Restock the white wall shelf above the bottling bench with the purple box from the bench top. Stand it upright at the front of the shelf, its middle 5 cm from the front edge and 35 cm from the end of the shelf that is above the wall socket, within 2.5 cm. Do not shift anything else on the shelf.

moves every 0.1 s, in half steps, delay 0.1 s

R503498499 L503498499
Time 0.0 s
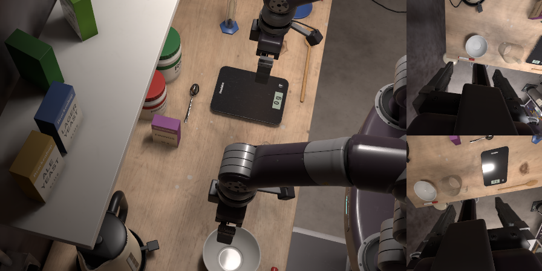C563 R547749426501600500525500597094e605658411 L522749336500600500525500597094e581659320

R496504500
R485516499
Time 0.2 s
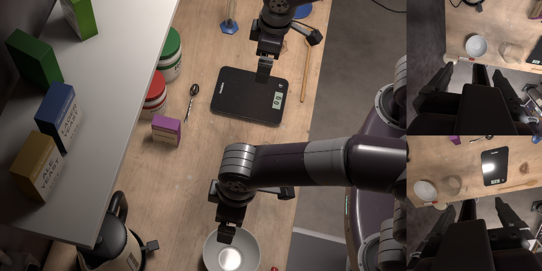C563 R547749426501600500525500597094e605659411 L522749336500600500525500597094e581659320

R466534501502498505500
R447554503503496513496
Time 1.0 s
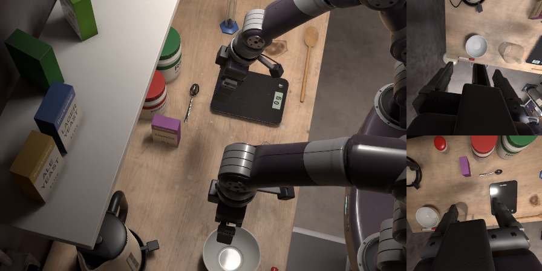C563 R520775427468595506520500598082e584669414 L522749336500600501525500597094e581659320

R443560503509498540500
R444560501509498540497
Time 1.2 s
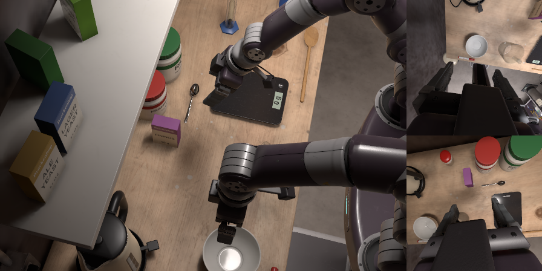C563 R514782427455589509519500598078e579674415 L522749336500600501525500597094e581659320

R445562499509500540500
R445566499507502539500
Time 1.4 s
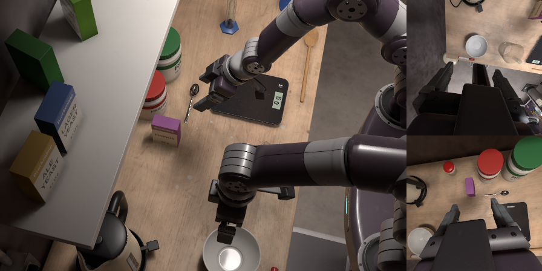C563 R509787427446584510519500598075e576677415 L522749336500600500525500597094e581659320

R446572500508504538500
R446580500507506535500
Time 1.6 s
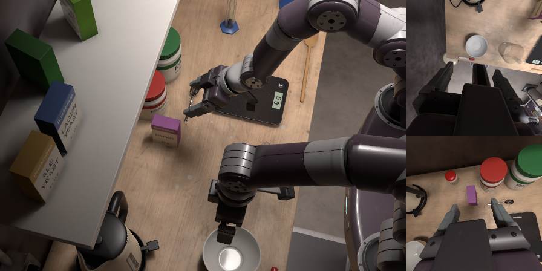C563 R503794427436575513520500598075e569685416 L522749336500600501525500597094e581659320

R453578501506506528500
R462568499504506520500
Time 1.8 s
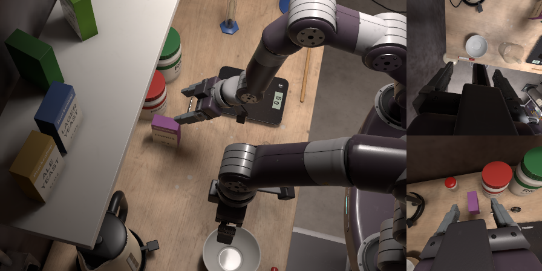C563 R497803427428567516522500598075e561696415 L522749336500600500525500597094e581659320

R474552498504506511500
R486536497502504505500
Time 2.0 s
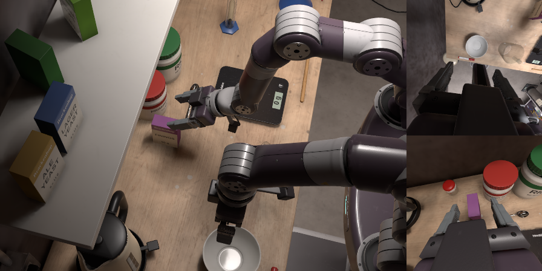C563 R492812427424562519525500597075e555709414 L522749336500600500525500597094e581658320

R494518499501502503500
hold
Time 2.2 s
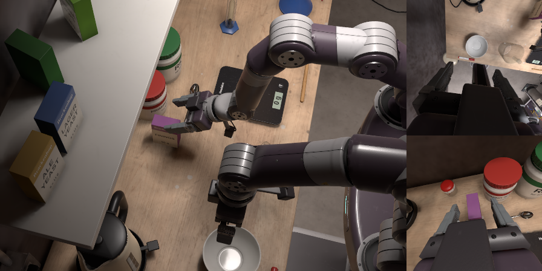C563 R491814427424562520526500597075e554712414 L522749336500600501525500597094e581658320

hold
hold
hold
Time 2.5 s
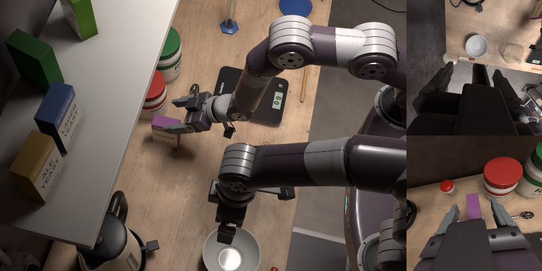C563 R491814427424562520526500597075e554713414 L522749336500600501525500597094e581658320

hold
hold
R504496500
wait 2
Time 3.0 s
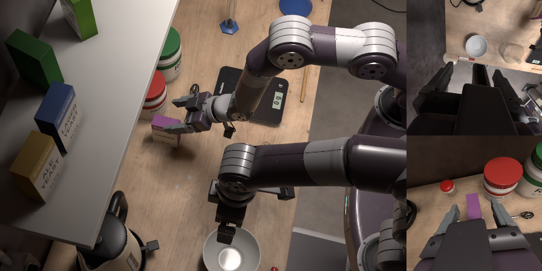C563 R491814427424562520526500597075e554712414 L522749336500600501525500597094e581659320

R500500500
R498508499
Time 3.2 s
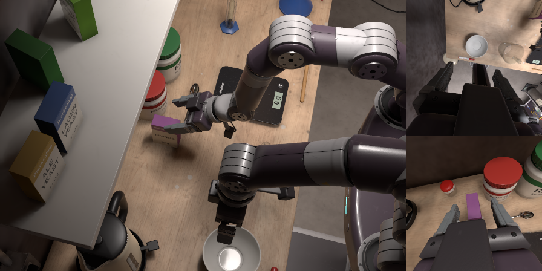C563 R491814427424562520526500597075e554712414 L522749336500600501525500597094e581658320

R496520498
R492538498
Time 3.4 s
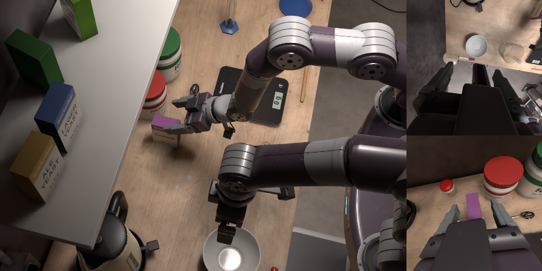C563 R490815427424562520526500597075e554713414 L522749336500600501525500597094e581658320

R489552499
R490556502
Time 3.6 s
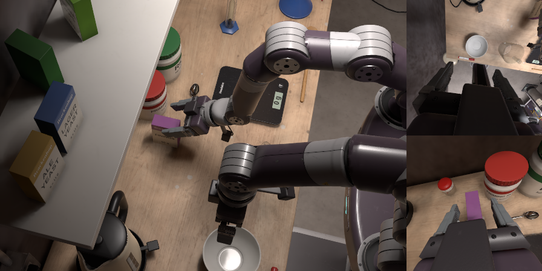C563 R489820427424562520526500597075e553717413 L522749336500600501525500597094e581658320

R490554502
R493546501
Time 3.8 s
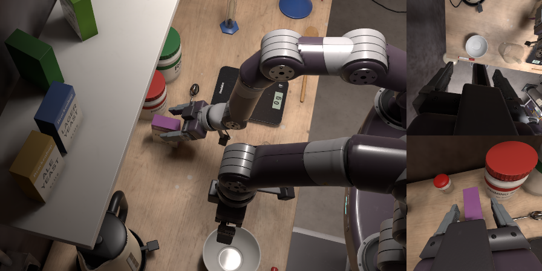C563 R488827427424562520526500597075e552724414 L522749336500600501525500597094e581658320

R495536502
R497524501
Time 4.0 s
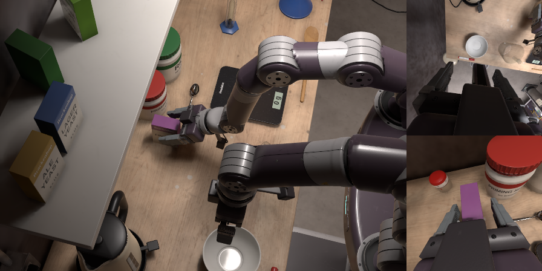C563 R487832427424562520526500597075e551729414 L522749336500600501525500597094e581658320

R500514500
R502506501
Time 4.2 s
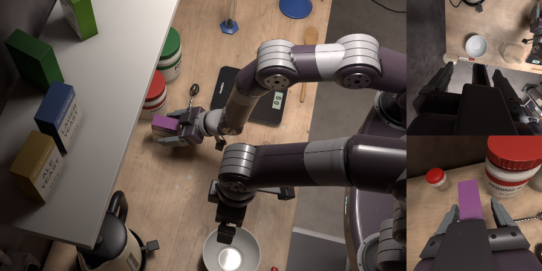C563 R486834427424562520526500597075e551732414 L522749336500600501525500597094e581658320

hold
hold
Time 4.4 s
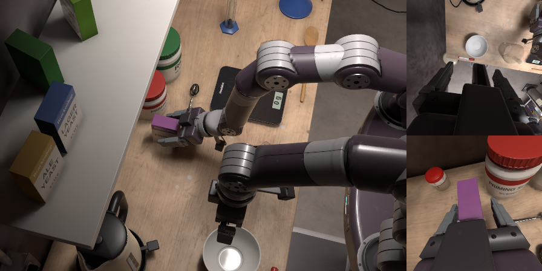C563 R486835428424562520526500597075e551733414 L522749336500600501525500597094e581658320

R503498499500500500496
hold
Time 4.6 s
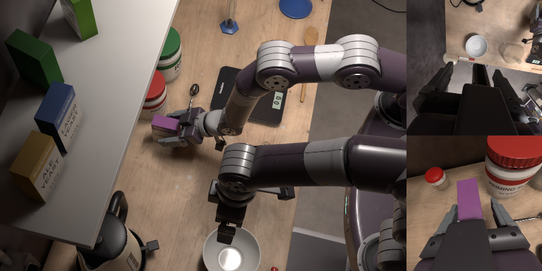C563 R486835428424562520526500597075e551733414 L522749336500600501525500597094e581658320

hold
R502498501500500500496
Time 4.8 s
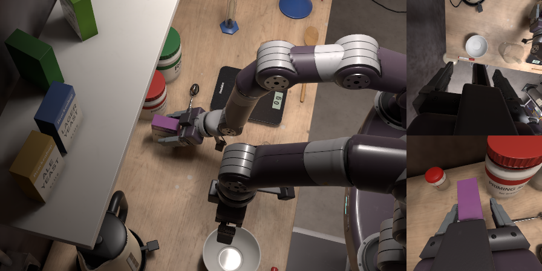C563 R486835427424562520526500597071e551733414 L522749336500600501525500597094e581658320

hold
R503498499500500500496
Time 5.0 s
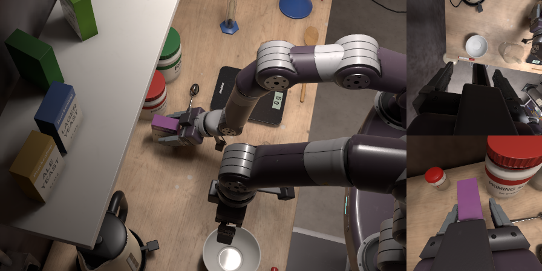C563 R486835428424562520526500597067e551733414 L522749336500600501525500597094e581658320

hold
R503498499500500500496
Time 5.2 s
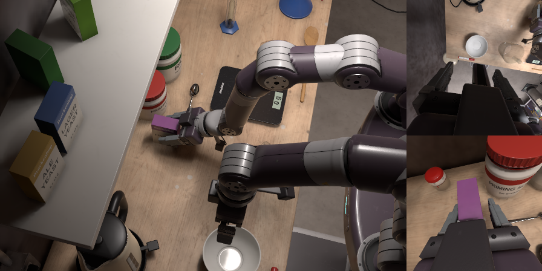C563 R486835427424562520526500597063e551733414 L522749336500600501525500597094e581658320

hold
R500498500500500500496
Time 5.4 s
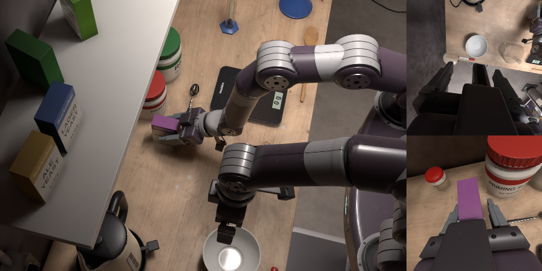C563 R486835427424562520526500597059e551733414 L522749336500600501525500597094e581658320

hold
R502498501499500502496
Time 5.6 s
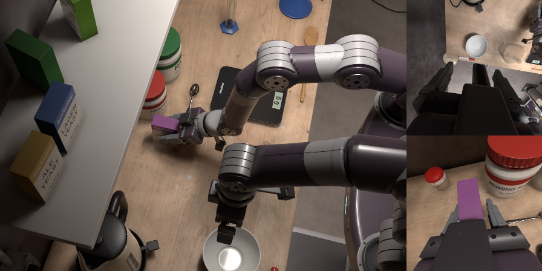C563 R486835427424562520526500597055e551733414 L522749336500600501525500597094e581658320

hold
R503498499500500500496
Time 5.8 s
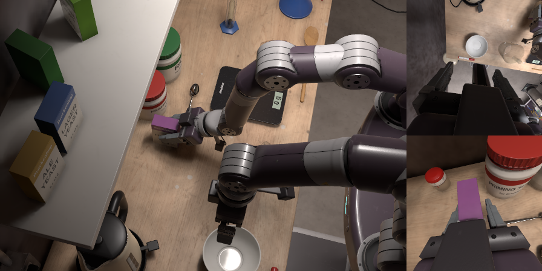C563 R486835428424561520526500597051e551733414 L522749336500600501525500597094e581658320

hold
R503498499500500500496
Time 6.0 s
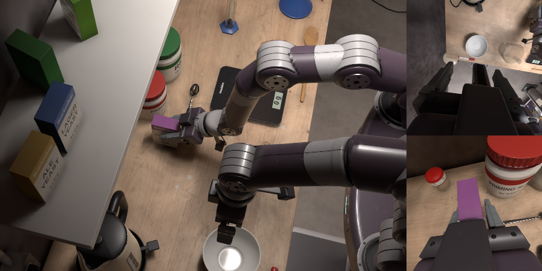C563 R486835427424562520526500597047e551733414 L522749336500600501525500597094e581658320

hold
R502498501500500500496
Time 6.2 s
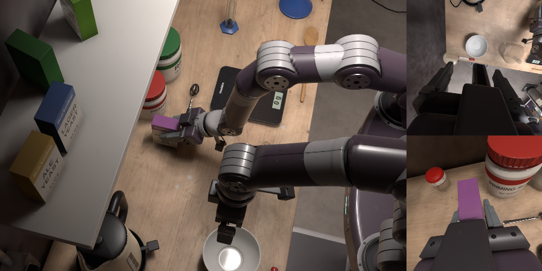C563 R486835427424562520526500597043e551733414 L522749336500600501525500597094e581658320

hold
R502498501500500500496
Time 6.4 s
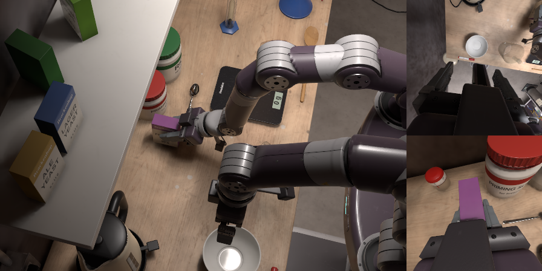C563 R486835427424562520526500597040e551733414 L522749336500600501525500597094e581658320

hold
R503498499500500500496
hold
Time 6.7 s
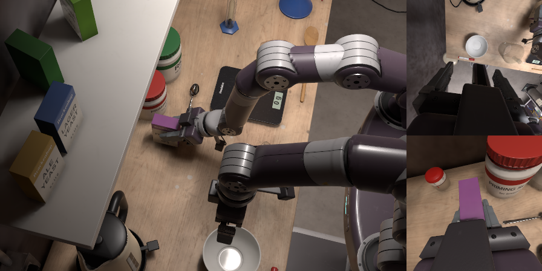C563 R486835427424562520526500597039e551733414 L522749336500600501525500597094e581658320

hold
R503482499
R503462499
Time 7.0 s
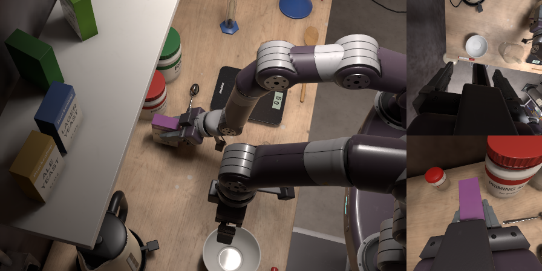C563 R486835427424562520526500597039e551733414 L522749336500600501525500597094e581658320

R505434498500498500500
R511412496
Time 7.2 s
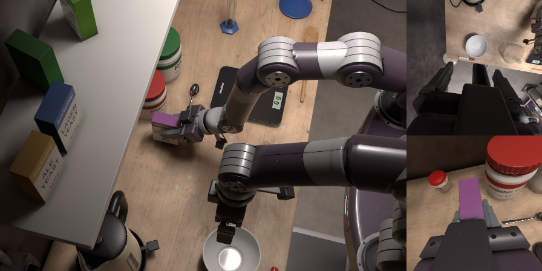C563 R486830427424562520525500597039e551730414 L522749336500600500525500597094e581658320

R514396494500498500500
R519390489502496501500
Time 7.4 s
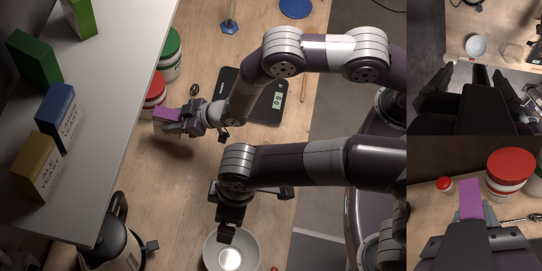C563 R488817427424562519524500597039e554715414 L522749336500600500525500597094e581658320

R522388487502494501500
R526388484499494502500
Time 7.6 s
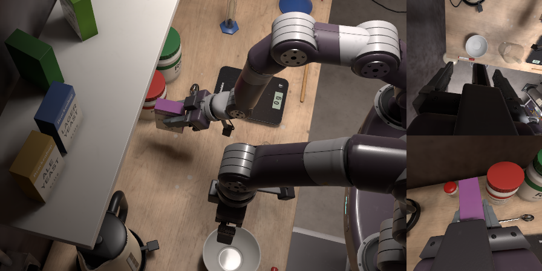C563 R490808426423562518523500597039e555710413 L522749336500600500525500597094e581658320

R527388482499494502500
R528388480500492500500
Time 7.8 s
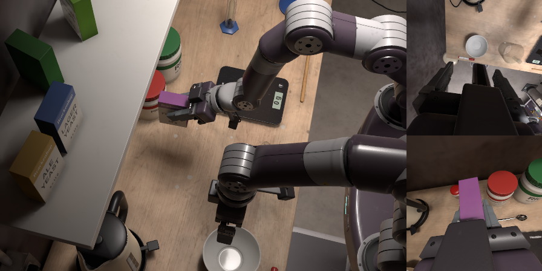C563 R494793423423561516520500598039e563694412 L522749336500600500525499597094e581659320

R529388479500490500500
R528388476500490500500
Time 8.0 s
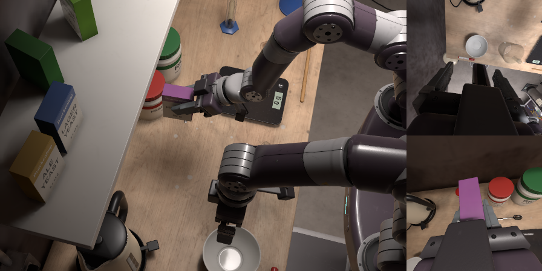C563 R496785422422562514517500598039e567688411 L522749336500600500525499597094e581659320

R529390474500492500500
R528390471500492500500
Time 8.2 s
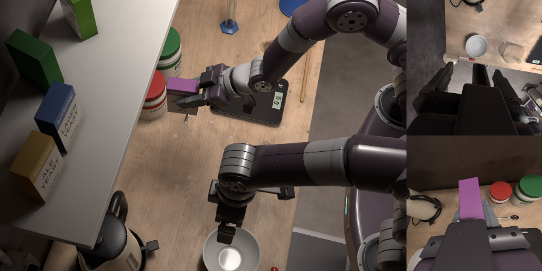C563 R500770418422561511513500599039e579675409 L522749336500600500525500597094e581659320

R528390471500490500500
R526388471500490500500
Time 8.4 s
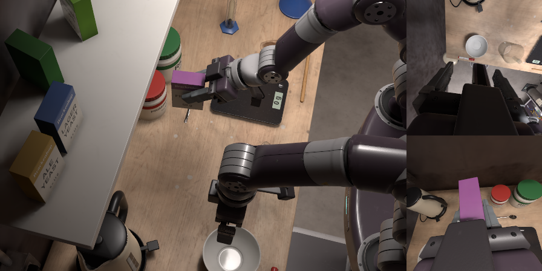C563 R502762416422561509511500599039e584671409 L522749336500600500525499597094e581659320

R524388470500490500500
R525390468500490500500
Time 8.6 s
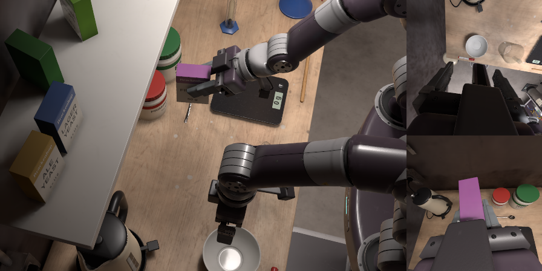C563 R505750413422562506508500600039e594665407 L522749336500600501525499597094e581659320

R523390467500490500500
R520388465500492500500
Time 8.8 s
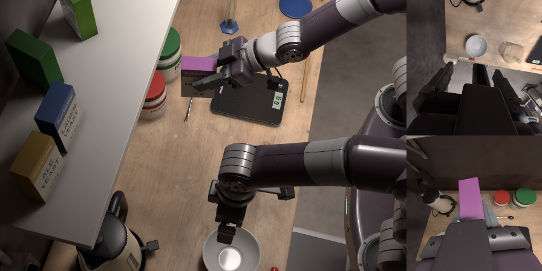C563 R508739410421562503504499600039e604660406 L522749336500600500525500597094e581659320

R513386464497492501500
R508386462499494502500
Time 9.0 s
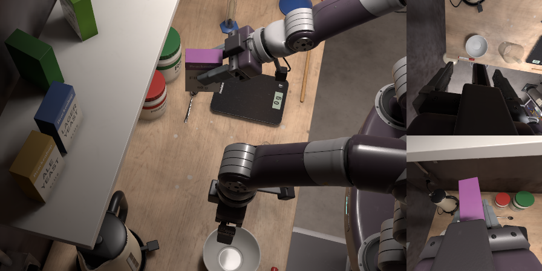C563 R510725406421562500500500600039e616657405 L522749336500600500525500597094e581659320

R503388459
R495388462500502500500
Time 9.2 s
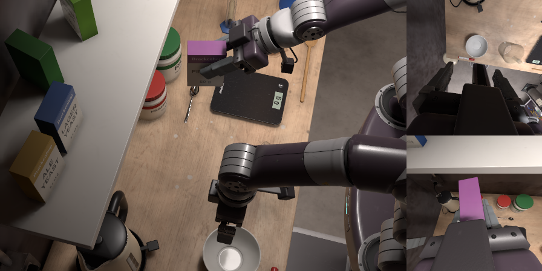C563 R510716403421562500499500600039e619656405 L522749336500600500525500597094e581659320

R478394464500508500500
R462404468500512500500
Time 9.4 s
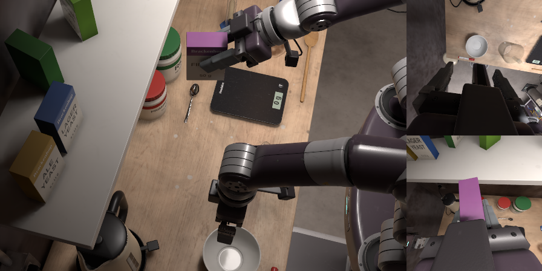C563 R509704399421562501501500600039e622656405 L522749336500600500525500597094e581659320

R450426475499514502500
R445452484499514502500
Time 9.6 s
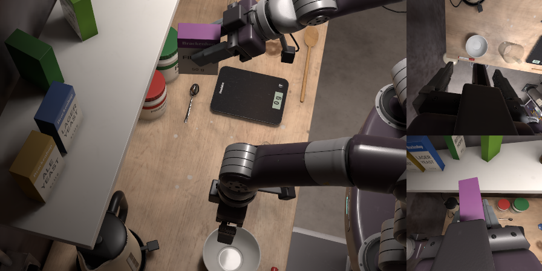C563 R505695396422562505506500600039e619656404 L522749336500600500525500597094e581659320

R454474493499512502500
R470486496
